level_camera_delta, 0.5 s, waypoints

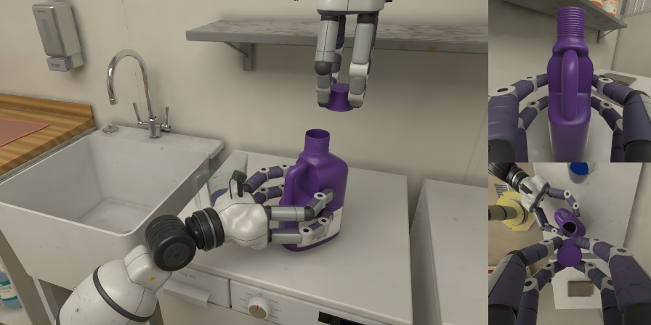R 188 220 668, 0 100 0, 36 0 93, 27, tips 30 -27 234, 29 26 234, -29 19 233, -29 -19 233. L 141 467 678, 88 0 47, 47 0 -88, 86, tips 29 55 234, 29 -56 235, -29 -58 234, -29 59 234. Camera 597, -1 49 87, 100 2 0

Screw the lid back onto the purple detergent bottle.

R500500499499500500485t497523490i510465484m508480492r508521491 L500500500500500500476t500466491i500549486m500550486r500451487
